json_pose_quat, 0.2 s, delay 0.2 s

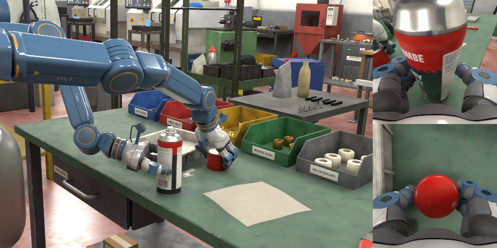R 747 -168 39, 45 6 -89, 14 -99 0, 56, tips 0 -39 115, 16 39 117, -16 41 117. L 514 -209 77, 61 -76 -22, -78 -63 0, 59, tips 0 41 115, 15 -41 117, -15 -41 118. Camera -192 -1044 486, 65 71 -26, 74 -67 3
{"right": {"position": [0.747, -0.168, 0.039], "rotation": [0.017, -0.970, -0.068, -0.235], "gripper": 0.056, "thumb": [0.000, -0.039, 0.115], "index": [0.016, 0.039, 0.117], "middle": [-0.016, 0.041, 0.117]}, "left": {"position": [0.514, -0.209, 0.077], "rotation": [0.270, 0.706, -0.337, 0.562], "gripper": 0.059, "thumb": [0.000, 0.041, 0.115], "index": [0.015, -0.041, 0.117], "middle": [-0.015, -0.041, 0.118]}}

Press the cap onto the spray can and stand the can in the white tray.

{"right": {"position": [0.744, -0.169, 0.082], "rotation": [0.015, -0.970, -0.064, -0.235], "gripper": 0.041, "thumb": [0.000, -0.023, 0.110], "index": [0.015, 0.024, 0.113], "middle": [-0.015, 0.025, 0.113]}, "left": {"gripper": 0.045, "thumb": [0.000, 0.024, 0.111], "index": [0.015, -0.026, 0.114], "middle": [-0.015, -0.026, 0.115]}}
